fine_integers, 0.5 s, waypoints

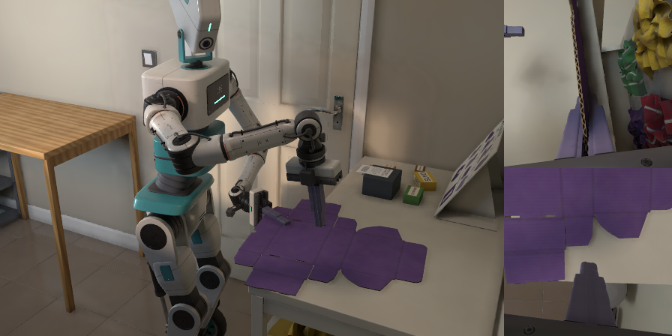R 564 -408 1031, 15 7 -99, 96 -24 13, 0. L 407 -112 841, 81 -59 0, 0 0 -100, 3. Base. Camera 758 -1633 1694, -27 88 -39, 96 29 0
56407,-40781,103147,24371,19123,2489,0,40706,-11244,84130,-8436,16539,-16549,276,0,0,0

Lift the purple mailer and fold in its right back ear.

56386,-40805,103096,24377,19121,2482,0,41395,-11131,87544,-10615,18211,-15869,3,12,-6,1
